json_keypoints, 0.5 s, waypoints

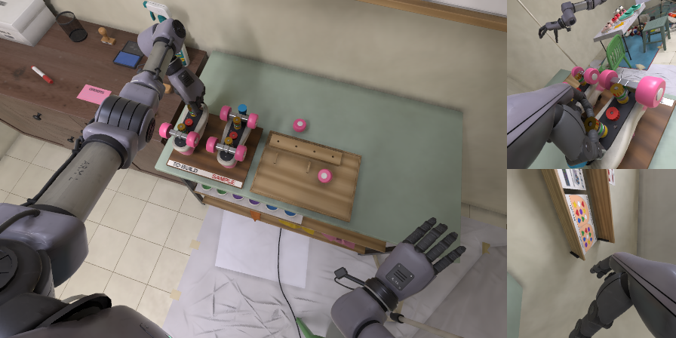R 444 -255 299, 75 -49 -44, 58 16 80, 96, tips 15 -12 123, 26 105 124, 5 106 125, -16 106 122, -40 102 103. L 511 470 158, 0 0 -100, 17 99 0, 10, tips 15 -27 108, 22 -60 110, 5 -45 63, -12 -43 56, -28 -40 51. Base. Head 33 69. Camera 207 30 869, 30 20 -93, 54 -84 0
{"right": {"points": [353.3, -196.8, 352.0, 410.2, -264.6, 252.3, 476.9, -246.2, 345.4], "thumb": [15.0, -12.0, 123.1], "index": [25.9, 105.4, 124.4], "middle": [5.0, 106.2, 125.3], "ring": [-16.1, 106.2, 121.7], "little": [-39.7, 102.0, 103.2]}, "left": {"points": [510.4, 470.4, 277.5, 513.2, 485.3, 157.5, 508.0, 455.6, 157.5], "thumb": [15.5, -27.4, 108.2], "index": [22.1, -60.4, 109.6], "middle": [5.0, -44.8, 63.0], "ring": [-11.8, -42.8, 55.9], "little": [-27.6, -39.7, 51.3]}, "base": [0.0, 0.0, 0.000], "head": [0.575, 1.201]}

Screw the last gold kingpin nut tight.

{"right": {"points": [353.6, -196.7, 352.0, 410.4, -264.5, 252.4, 477.2, -246.1, 345.4], "thumb": [15.0, -11.9, 123.1], "ring": [-16.1, 106.2, 121.8]}, "left": {"points": [513.0, 472.2, 277.9, 509.0, 488.0, 157.9, 517.2, 457.3, 157.8], "thumb": [15.5, -26.4, 108.2], "index": [22.1, -61.6, 109.7], "middle": [5.0, -44.9, 63.6], "ring": [-11.6, -43.1, 56.5], "little": [-27.4, -39.8, 51.2]}, "head": [0.572, 1.200]}
